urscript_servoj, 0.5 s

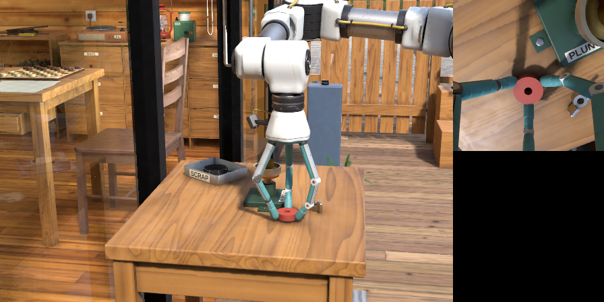R joints 103 13 -99 102 -86 81 52, 415 92 836, 0 0 -100, -81 -59 0, 35, tips 0 -24 199, 21 12 199, -20 12 199. Torso joints 260. Camera 223 1270 1296, 25 -93 -27, -97 -25 -2
servoj([1.7959, 0.2313, -1.7357, 1.7872, -1.5004, 1.4118, 0.9098])
rq_move(204)
set_thumb([0.000, -0.024, 0.199])
set_index([0.021, 0.012, 0.199])
set_middle([-0.020, 0.012, 0.199])
set_torso([0.260])

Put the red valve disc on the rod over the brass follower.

servoj([1.9257, 0.2907, -1.6461, 1.7808, -1.3528, 1.5178, 0.8437])
rq_move(225)
set_thumb([0.000, -0.016, 0.196])
set_index([0.008, 0.005, 0.195])
set_middle([-0.006, 0.004, 0.195])
